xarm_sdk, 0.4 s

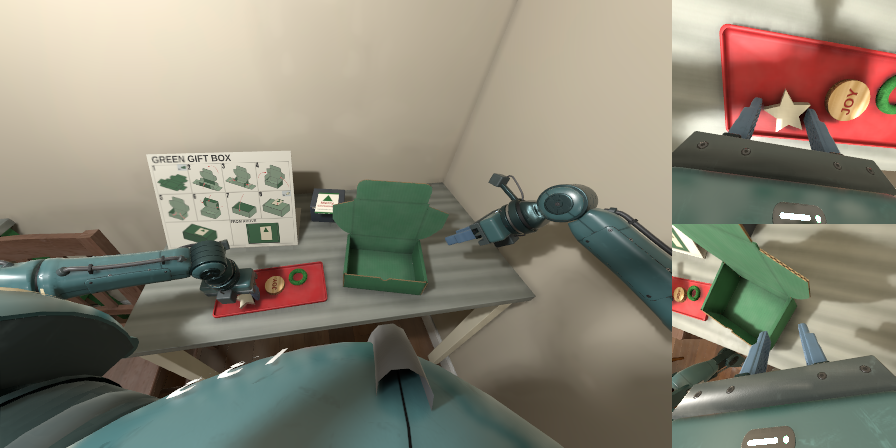R 531 -199 952, 28 49 -83, 74 -66 -15, 40. L 340 321 799, 14 2 -99, 28 -96 2, 60. Base. Head 12 45. Camera 109 17 1365, 69 15 -71, 21 -98 0
right.set_servo_cartesian([531.2, -199.1, 951.9, -169.9, -32.9, 42.5])
right.set_gripper_position(312)
left.set_servo_cartesian([339.9, 320.7, 798.8, 179.0, -8.0, 16.2])
left.set_gripper_position(464)
base.move(0.0, 0.0, 0.0)
head.move(12.0, 45.1)

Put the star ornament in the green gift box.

right.set_servo_cartesian([531.1, -199.1, 951.9, -169.9, -32.9, 42.5])
left.set_servo_cartesian([339.9, 320.7, 798.8, 179.1, -7.9, 16.2])
left.set_gripper_position(429)
base.move(0.1, -0.1, 0.0)
head.move(12.1, 45.1)
